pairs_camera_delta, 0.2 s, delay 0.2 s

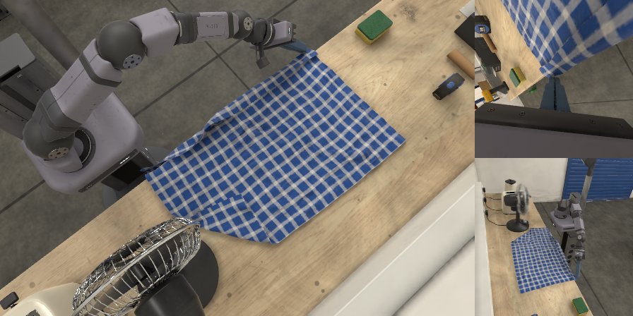R 194 -337 1036, 70 -2 71, -71 -3 70, 2. Camera 926, 0 -26 -97

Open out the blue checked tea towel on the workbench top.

position x=-1 y=-4 z=+14 rotation rx=+1.7 ry=+2.9 rz=+5.4 grip=-1
